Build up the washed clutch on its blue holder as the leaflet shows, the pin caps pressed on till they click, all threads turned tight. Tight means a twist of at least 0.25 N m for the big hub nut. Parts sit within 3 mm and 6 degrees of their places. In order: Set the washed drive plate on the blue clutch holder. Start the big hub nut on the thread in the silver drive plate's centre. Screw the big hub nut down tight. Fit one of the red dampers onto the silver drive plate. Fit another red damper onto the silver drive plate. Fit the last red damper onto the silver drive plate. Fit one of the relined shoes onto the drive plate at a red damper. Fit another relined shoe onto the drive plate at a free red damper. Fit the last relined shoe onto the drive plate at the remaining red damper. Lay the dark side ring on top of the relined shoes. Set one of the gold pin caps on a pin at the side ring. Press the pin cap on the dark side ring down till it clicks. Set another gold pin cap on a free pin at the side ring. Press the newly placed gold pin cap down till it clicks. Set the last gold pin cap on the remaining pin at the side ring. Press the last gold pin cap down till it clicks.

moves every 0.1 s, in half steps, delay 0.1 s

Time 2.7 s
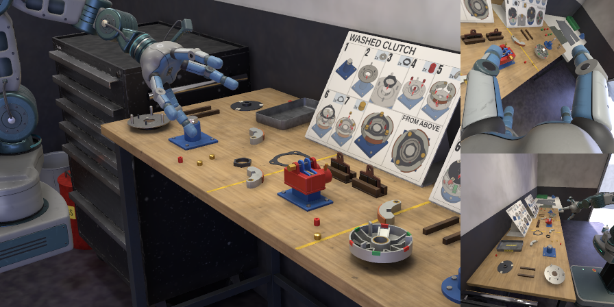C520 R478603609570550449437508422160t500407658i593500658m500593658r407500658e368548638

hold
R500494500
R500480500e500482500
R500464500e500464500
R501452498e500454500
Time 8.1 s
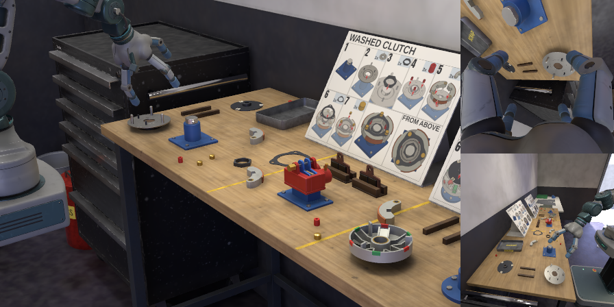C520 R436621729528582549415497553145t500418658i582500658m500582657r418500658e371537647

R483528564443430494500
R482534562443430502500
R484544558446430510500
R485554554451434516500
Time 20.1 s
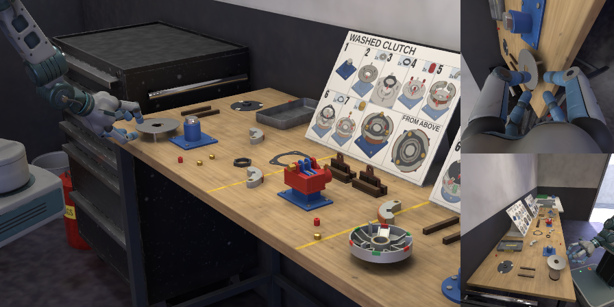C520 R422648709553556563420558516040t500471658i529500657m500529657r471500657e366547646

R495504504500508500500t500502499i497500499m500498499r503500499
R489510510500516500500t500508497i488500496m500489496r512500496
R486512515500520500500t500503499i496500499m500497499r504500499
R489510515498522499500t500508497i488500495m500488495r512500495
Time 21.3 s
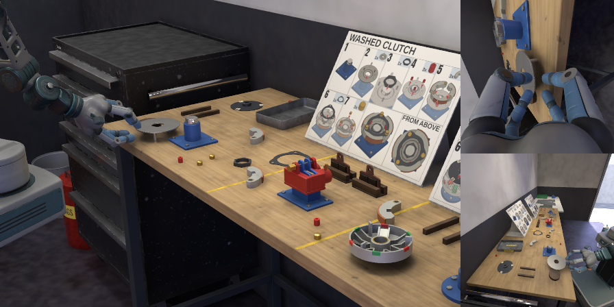C520 R421653718574553541433560544033t500474657i526500657m500526657r474500657e351558667

R523502511
R523500511
R521500512
R522500510
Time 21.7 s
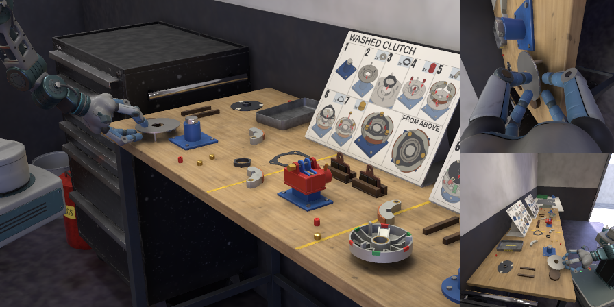C520 R426654721574553540433560544033t500474657i526500657m500526657r474500657e355558669

hold
R505500503
hold
Rt500506500i494500500m500495500r506500500
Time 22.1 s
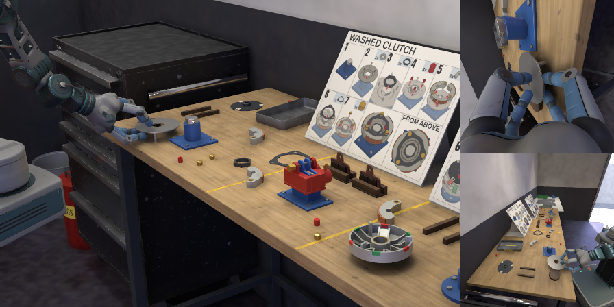C520 R428654722574553541433560544033t500474657i526500657m500526657r474500657e356559670

Rt500512500i488500500m500489500r512500500
Rt500512500i488500500m500489500r512500500
Rt500505500i495500500m500494500r505500500
Rt500502497i493500495m500493495r506500495
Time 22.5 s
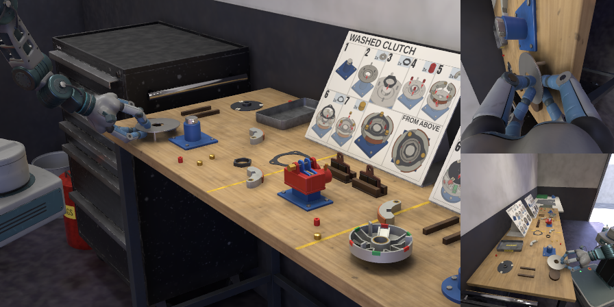C520 R428654722574553541433560544016t500484658i518500658m500518658r484500658e356559670

Rt500510492i482500487m500483488r517500488
Rt500514490i475500483m500477484r523500484
Ri477500485
Rt500514491i475500483m500476484r524500484
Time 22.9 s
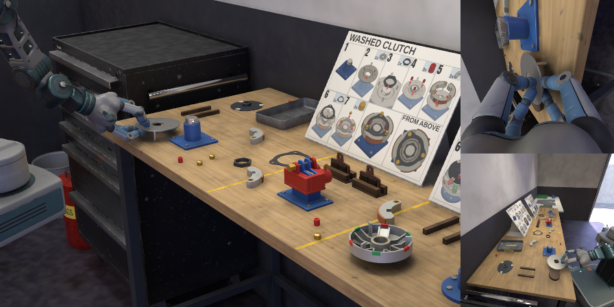C520 R428653722575552541434560545010t500486654i515500655m500516655r486500655e356559670

Rt500516490i472500480m500473481r527500481
Rt500517490i469500478m500470479r529500479
hold
R498498499
R502486501i470500478m500471479
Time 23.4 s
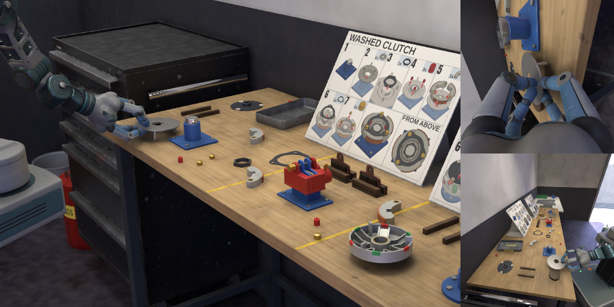C520 R428653722575551541434560545009t500487654i514500655m500515655r487500654e356559670

R507474504
R515470506
R518470508
R522470510t500510494i479500486m500480487r519500487
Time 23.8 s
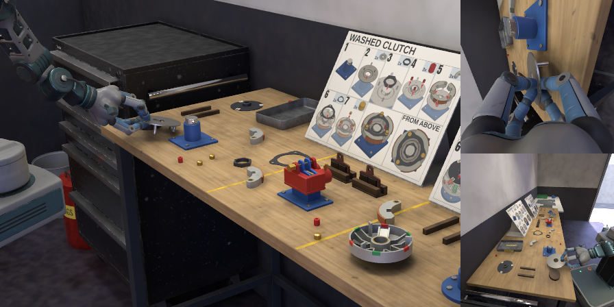C520 R430648723575552541434560545006t500488653i512500654m500513654r489500653e356555668

R523468511t500508496i483500489m500484490r515500490
R525468512499500502500t500510494i480500486m500480487r519500487
R522466510497500505500t500513492i476499483m500477484r522499484
R516462509495500509500t500515490i473499480m500474481r525499481
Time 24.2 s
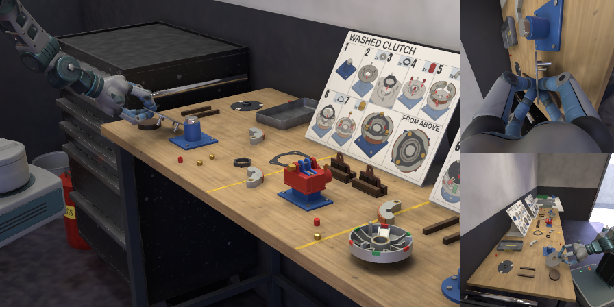C520 R435642725574554540433560544005t500488653i512500654m500513653r489500653e358552666

R509460505493500512500m500474482
R506460501494500515500
R503468499495500513500i474499481r525499482
R500482500
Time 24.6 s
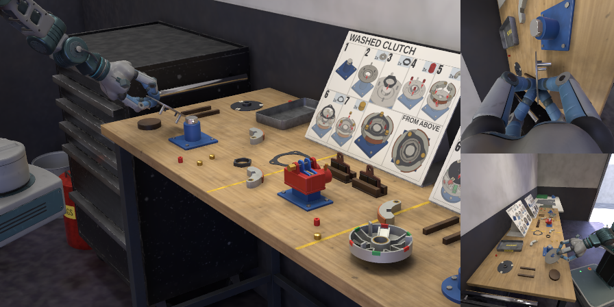C520 R437634727568563537427555541005t500489653i511500653m500512653r490500653e359545661

hold
hold
hold
R498486503512514514500e494500490
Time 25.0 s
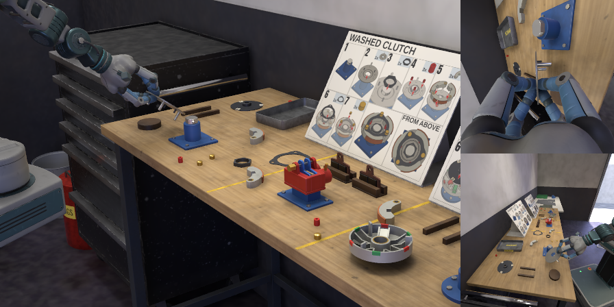C520 R437633727567565536426554541005t500489653i511500653m500512653r490500653e359545660

R495474509527528530500
R493470512536538533500
R495478513541542533500
R494484515541544533500i474499480r525499481
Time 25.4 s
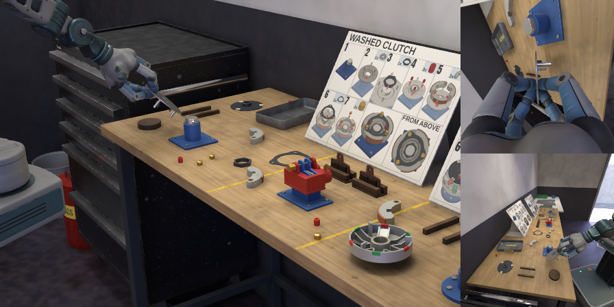C520 R436629728562569536428534560005t500489653i511500653m500512653r490500653e358544658

R493486512541544533500i474499480r525499481
R493488512542546532500i474499480r525499481
R492492514543546530500i474499481r525499481
R492494514541546529500i474499481r525499481
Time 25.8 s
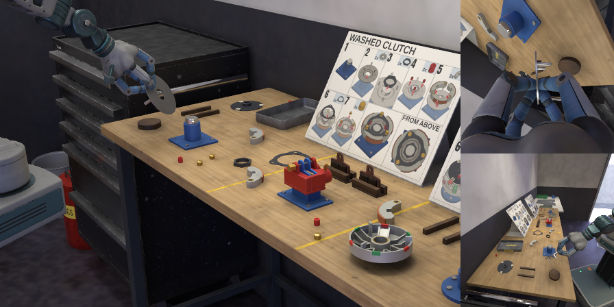C520 R434627731557573538449496586005t500489653i511500653m500512653r490500653e359543657

R492496514541546529500i474499481r525499481
R493498512543546530500i474499481r525499481
R491500511543546530500i474498481r525498481
R490502513543546530500i474498481m500475482r525498481
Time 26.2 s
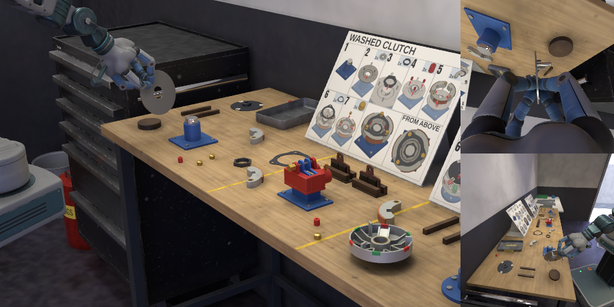C520 R432626734554573542489457590005t500489653i511500653m500512653r490500653e359544657

R492502514541546529500i474498481r525498481
R493504512543546530500i474498481r525498481
R493506512543546530500i474498481r525498481
R491508511543546530500i474498480r525498481e496514502
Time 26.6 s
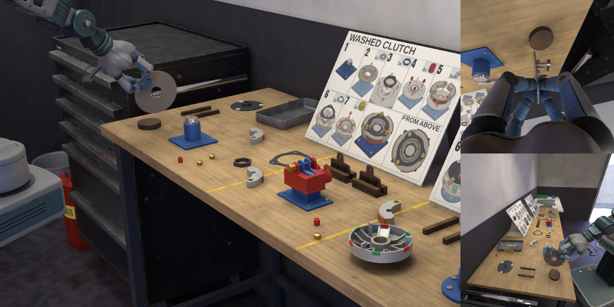C520 R431627737553572545524436573005t500489653i511500653m500512653r490500653e359544658

R490510513546544529500i474498480r525498481
R490512513546544529500i474498480r525498481
R493516512547542530500t500514491i474498480r525498481
R493520512548540528500i474498480r525498481
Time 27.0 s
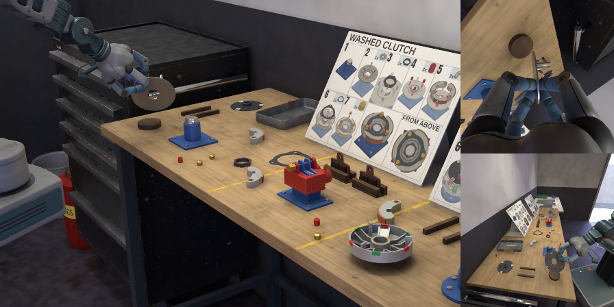C520 R429629740553568550558428537004t500489653i511500653m500512653r490500653e358546658

R491520511549540527500i474498480r525498481
R490526508549534524500i474498480r525498481
R493528508543526518500i474498480r525498481
R496518502527516509500i474498480r525498481
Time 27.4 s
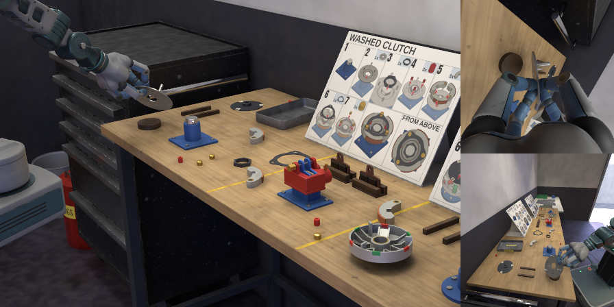C520 R427634743555560558577436493005t500489653i511500653m500512653r490500653e359549660

Ri474498480r525498481
R500498500i474498480r525498481
Ri474498480r525498481
Ri474498480r525498481
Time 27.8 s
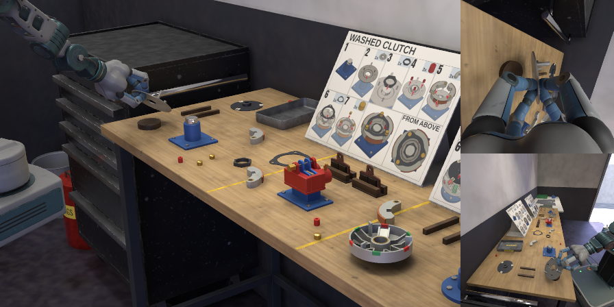C520 R427636743557556560578441480005t500489653i511500653m500512653r490500653e359551661

R498506499501500498500i474498480r525498481
R497520498505500496500i474498480r525498481
R497532498508500495500i474498480r525498481
R497534498509500493500i474498480r525498481
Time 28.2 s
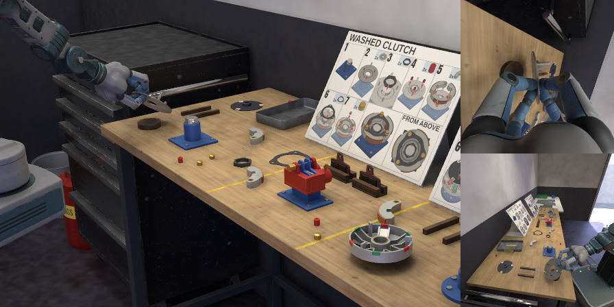C520 R427639743558554561578440479005t500489653i511500653m500512653r490500653e360553663

R495530497506500494500i474498480r525498481
R492524493i474498480r525498481
R492518490i474498480r525498481
R493516489i474498480r525498481
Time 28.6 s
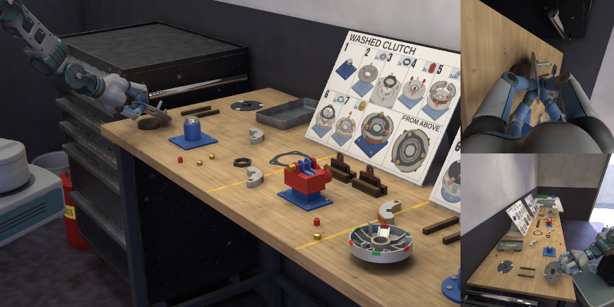C520 R426645743559550563576439477005t500489653i511500653m500512653r490500653e360556665

R492518490i474498480r525498481
R493522491i474498481r525498481
R494522494i474497481r525497481
R495522492i474497481m500475483r525497481
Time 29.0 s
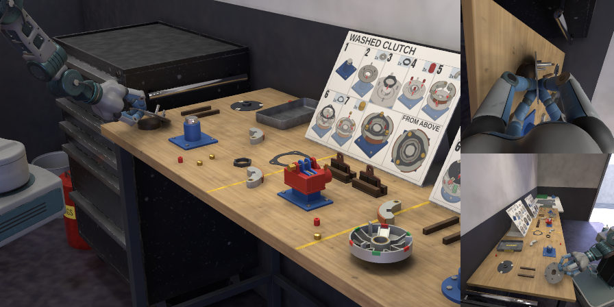C520 R424649741559549563576439477005t500489653i511500653m500512653r490500653e361559666

R494520494t500508496i486499491m500487492r514499491
R498512496t500501500i499500500m500500501r500500499
Rt500498500i502500500m500502500r498500500
Rt500499499
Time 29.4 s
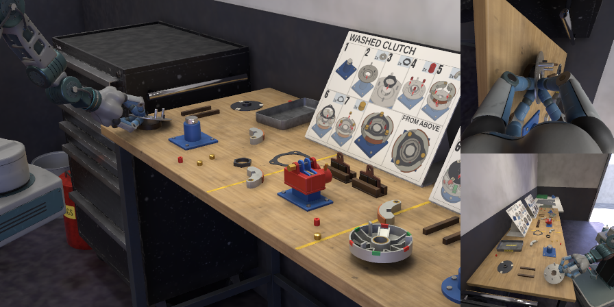C520 R423652740560549563575439477007t500488654i512500653m500513653r489500654e361560667

hold
Rr501500499
R498500499499500502500
R494502494496500502500
